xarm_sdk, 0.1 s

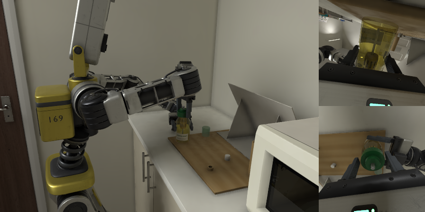R 478 9 1064, 0 0 -100, -6 100 0, 70. L 476 1 990, -31 -94 -14, 95 -31 0, 68. Base. Camera -68 -926 1428, 39 87 -30, 91 -41 1
right.set_servo_cartesian([477.9, 9.2, 1063.7, 179.8, 0.1, -176.6])
right.set_gripper_position(542)
left.set_servo_cartesian([475.9, 0.7, 990.1, 179.9, 82.0, 71.8])
left.set_gripper_position(523)
base.move(0.0, 0.0, 0.0)

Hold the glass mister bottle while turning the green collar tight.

right.set_servo_cartesian([477.8, 9.2, 1063.8, 179.8, 0.1, -176.6])
right.set_gripper_position(395)
left.set_servo_cartesian([475.8, 0.6, 990.2, 180.3, 82.0, 72.3])
left.set_gripper_position(445)
